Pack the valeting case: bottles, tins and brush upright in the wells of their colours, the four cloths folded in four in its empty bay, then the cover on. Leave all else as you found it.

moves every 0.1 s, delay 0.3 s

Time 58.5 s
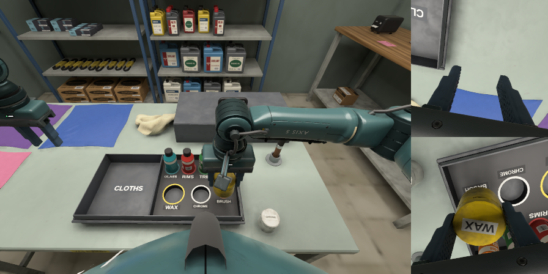C545 R508606312501600499400501500058e580553309 L391589333500600500400500500048e371537261 E500545

R454500506
R461506505
R471512504
R483519502
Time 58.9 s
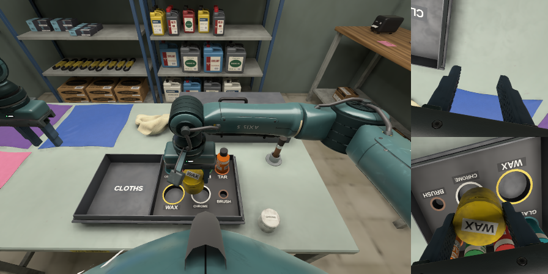C545 R487606315501600499400501500058e559553312 L391589333500600500400500500048e371537261 E500545

R493524501
R499523500
R500517501
R500509500
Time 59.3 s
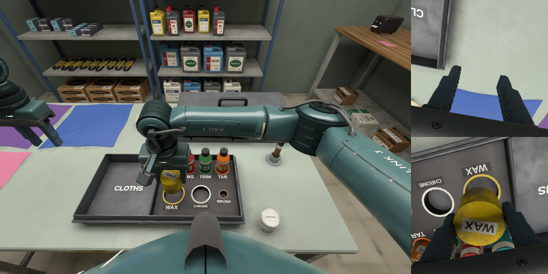C545 R476612316501600500400501500058e551556311 L391589333500600500400500500048e371537261 E500545

hold
hold
hold
hold
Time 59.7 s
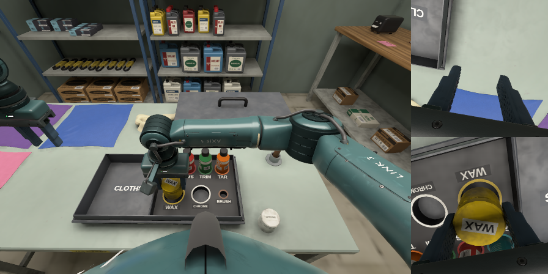C545 R476618316500600500400500500058e551559310 L391589333500600500400500500048e371537261 E500545

hold
R500503500
R500506500
R499508500
R499507499
R500507499
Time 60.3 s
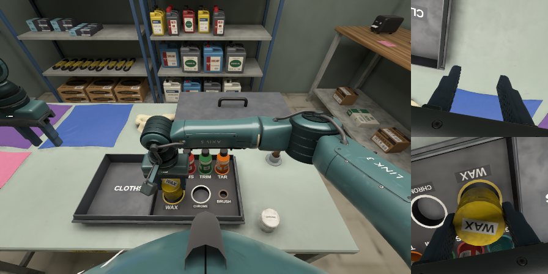C545 R476620316500600500400500500058e551559310 L391589333500600500400500500048e371537261 E500545

R500508500
R500508501
R500507500
R500507500
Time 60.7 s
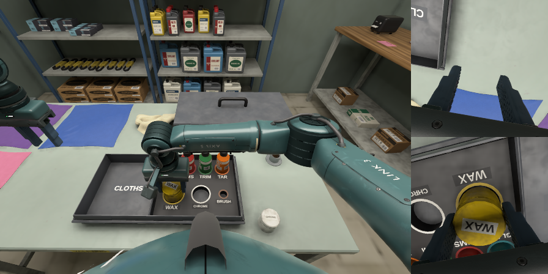C545 R476623316500600500400500500058e550561309 L391589333500600500400500500048e371537261 E500545

R500507500
hold
hold
hold
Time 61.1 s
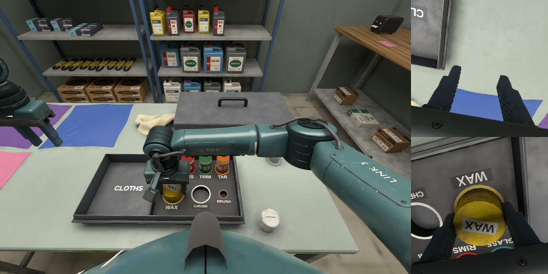C545 R476626316500600500400500500058e550562309 L391589333500600500400500500048e371537261 E500545

R500500500500500501510
R500500500500500501507
R500500500500500500500
hold
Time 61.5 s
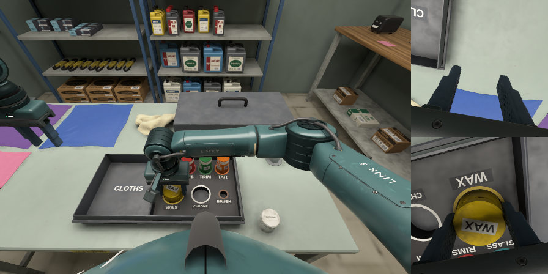C545 R476627316500600500400500500062e550562309 L391589333500600500400500500048e371537261 E500545

hold
hold
R500493500
R500485500
R500478500
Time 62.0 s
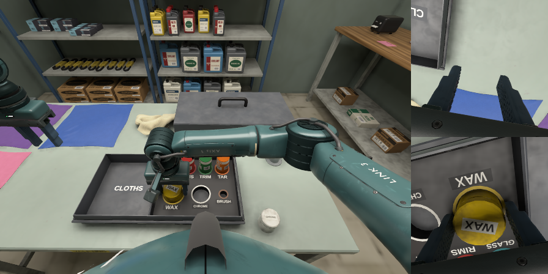C545 R476627316500600500400500500065e550562309 L391589333500600500400500500048e371537261 E500545

R502475499500500499500
R509472497
R517473495
R529483492
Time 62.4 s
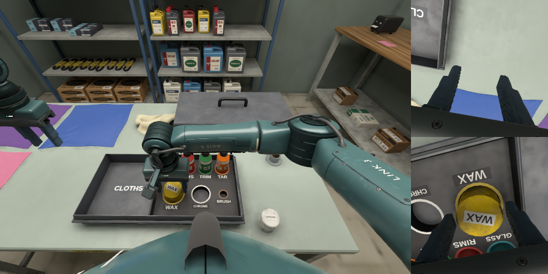C545 R476619316500600500400500500065e551558310 L391589333500600500400500500048e371537261 E500545

R539495490500500500503
R544500488
R544501487e544504493
R543502487
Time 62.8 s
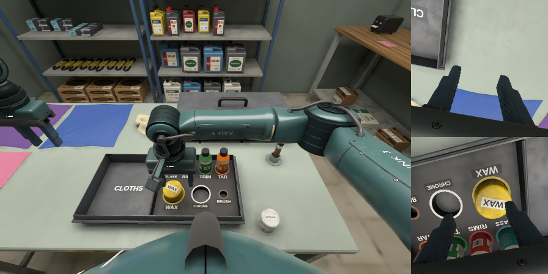C545 R485610313500600500400500500065e563555311 L391589333501600500400501500048e371537261 E500545

R543502488
R544501488
R544501487500500499503
R543501487
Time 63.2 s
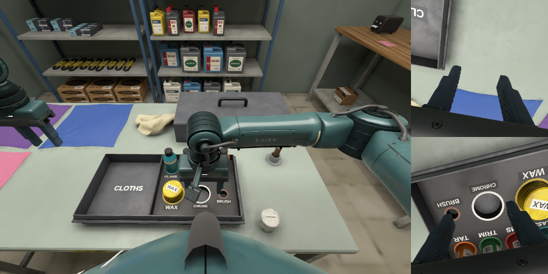C545 R504611308500600500400500500068e582555308 L391589333501600500400501500048e371537261 E500545

R543501488
R543501488
R543501487
R539502488
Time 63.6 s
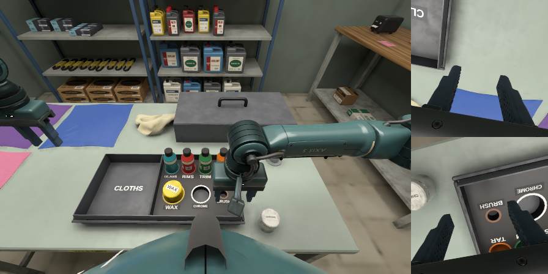C545 R523611303500600501400500500071e601554299 L391589333501600500400501500048e371537261 E500545

R533504491
R520508495
R509511498
R502508499
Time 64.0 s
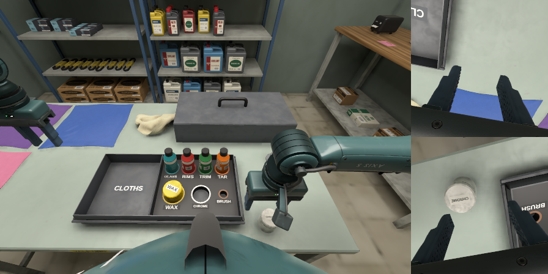C545 R541612297500600500400500500071e616552285 L391589333500600500400500500048e371537261 E500545

hold
hold
hold
R500507500
